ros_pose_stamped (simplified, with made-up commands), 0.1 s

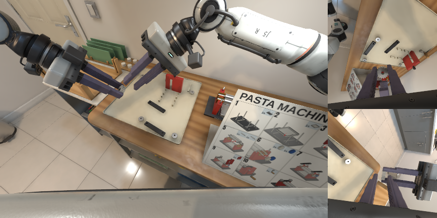R 435 95 248, -6 76 -65, -14 64 76, 27. L 434 148 218, 14 -63 -76, 99 14 7, 29. Base. Camera 145 -1 488, 61 -1 -80, -2 -100 0
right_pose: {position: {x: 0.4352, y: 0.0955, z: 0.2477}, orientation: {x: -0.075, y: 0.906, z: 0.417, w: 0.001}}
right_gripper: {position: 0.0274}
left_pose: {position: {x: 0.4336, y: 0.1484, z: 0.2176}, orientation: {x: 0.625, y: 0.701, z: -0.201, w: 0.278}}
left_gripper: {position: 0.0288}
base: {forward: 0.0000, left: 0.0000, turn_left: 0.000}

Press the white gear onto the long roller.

right_pose: {position: {x: 0.4377, y: 0.1008, z: 0.2482}, orientation: {x: -0.075, y: 0.902, z: 0.426, w: 0.003}}
left_pose: {position: {x: 0.4333, y: 0.1485, z: 0.2175}, orientation: {x: 0.625, y: 0.702, z: -0.201, w: 0.278}}
left_gripper: {position: 0.0188}
